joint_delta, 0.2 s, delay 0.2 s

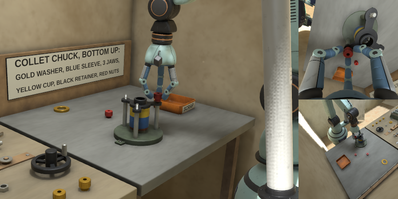R joints -11 -7 125 -3 51 12, 313 63 129, 0 0 -100, 100 2 0, 30, tips 0 -23 146, 20 12 146, -20 11 146. Torso joints 192. Base. Camera -307 941 434, 57 -77 -29, -79 -61 6

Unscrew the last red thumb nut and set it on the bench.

R500500500500500497492t500504500i496498500m504498500
